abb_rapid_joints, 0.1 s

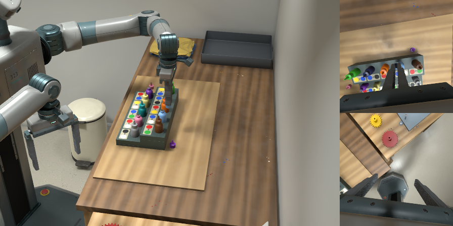R joints 105 56 -80 129 -69 102 -71, 440 -265 248, 0 0 -100, -54 -84 0, 128. L joints 90 50 -79 107 92 -100 71, 584 286 164, 1 0 -100, 24 -97 0, 8. Torso joints 640. Base. Camera 1209 -1159 1211, -32 75 -57, 92 40 0
T_ROB_R: MoveAbsJ [104.6,55.8,-79.8,129.1,-69.4,101.7,-71.4], vmax, fine, tool0;
T_ROB_R: g_MoveTo 128.0;
T_ROB_L: MoveAbsJ [89.7,49.8,-78.6,106.9,92.3,-100.4,70.8], vmax, fine, tool0;
T_ROB_L: g_MoveTo 8.3;
Set_torso [640.5];
Set_base [0.0,0.0,0.0];

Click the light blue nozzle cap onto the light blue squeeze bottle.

T_ROB_L: MoveAbsJ [90.1,48.8,-78.0,110.1,94.0,-101.1,75.2], vmax, fine, tool0;
T_ROB_L: g_MoveTo 5.6;
Set_base [0.1,0.0,0.0];
